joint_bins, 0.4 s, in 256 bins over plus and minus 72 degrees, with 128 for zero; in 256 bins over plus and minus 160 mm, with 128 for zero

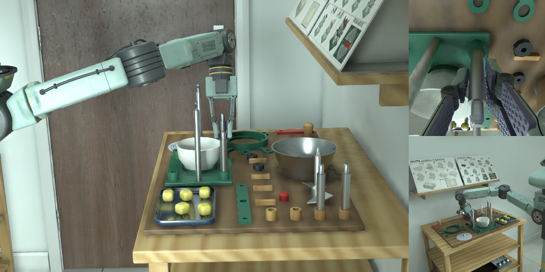R joints 4 108 -99 71 -80 107 -26, 753 237 94, 0 -36 -93, 100 0 1, 22. Torso joints 618. Base. Camera 741 -1438 589, -2 96 -29, 100 1 -3

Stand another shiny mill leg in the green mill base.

127 128 128 127 128 128 128 64 128 128 128 128
